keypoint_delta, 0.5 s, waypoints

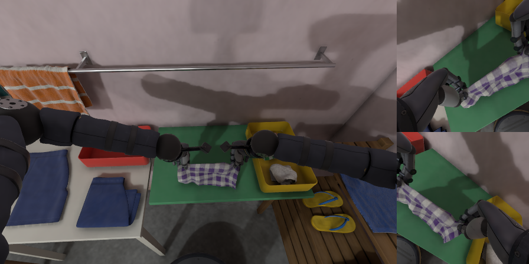R 140 604 347, -7 97 -22, -11 21 97, 0, tips 16 42 124, 22 54 126, 4 52 125, -12 49 120, -28 52 109. L -48 605 338, 9 97 -21, -2 -21 -98, 0, tips 15 -43 123, 22 -55 126, 4 -55 125, -12 -50 121, -28 -52 109. Base. Head 0 50. Camera 1527, 0 77 64, 100 0 0

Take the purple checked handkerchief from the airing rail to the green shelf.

R499582603495466432496478427t501515494i498489496m501495497r500500500l500500500 L491582603510466432510477428t501487495i499510496m500504498r500500500l500500500 B500500500 E501500
